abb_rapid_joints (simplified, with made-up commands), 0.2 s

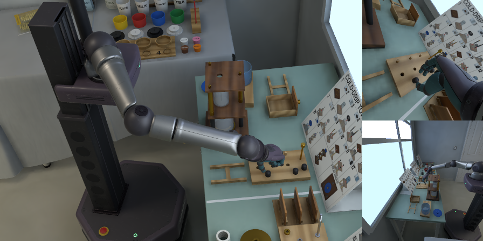R joints 53 99 77 54 -56 52 -64, 666 -167 73, 0 0 -100, 64 77 0, 28, tips 15 25 124, 23 69 126, 6 68 125, -10 40 66, -21 39 60. Torso joints 783. Base. Camera 726 -1293 1490, -21 66 -72, 97 20 -10
MoveAbsJ [53.0,99.5,76.6,54.0,-55.6,52.5,-64.4], v10, fine, tool0;
g_MoveTo 28.4;
Set_thumb [15.2,25.2,124.2];
Set_index [23.4,68.8,125.8];
Set_middle [6.1,68.4,125.4];
Set_ring [-9.9,40.1,66.1];
Set_little [-21.2,39.4,59.6];
Set_torso [782.9];
Set_base [0.0,0.0,0.0];

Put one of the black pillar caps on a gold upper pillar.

MoveAbsJ [52.4,100.6,76.4,52.8,-55.5,52.1,-65.5], v30, fine, tool0;
g_MoveTo 28.8;
Set_thumb [15.3,25.0,124.3];
Set_index [23.4,69.0,125.8];
Set_middle [6.1,67.7,125.1];
Set_ring [-9.8,40.1,66.6];
Set_little [-20.6,39.4,59.1];
